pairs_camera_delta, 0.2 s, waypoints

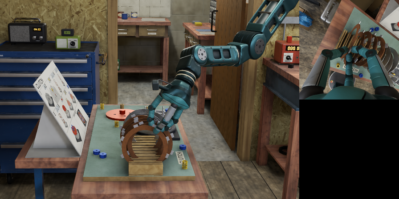R 22 84 1314, -50 84 21, -5 -27 96, 8, tips 0 -12 153, 12 7 153, -10 6 152. Base. Camera 597, 2 -96 -27

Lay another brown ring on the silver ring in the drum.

position x=-2 y=+2 z=+2 rotation rx=+0.0 ry=-0.4 rz=-0.6 grip=-6 thumb thumb_x=+0 thumb_y=+2 thumb_z=+0 index index_x=-4 index_y=-3 index_z=+0 middle middle_x=+2 middle_y=-1 middle_z=+0 | base forward=+0 left=+0 turn_left=+0.0
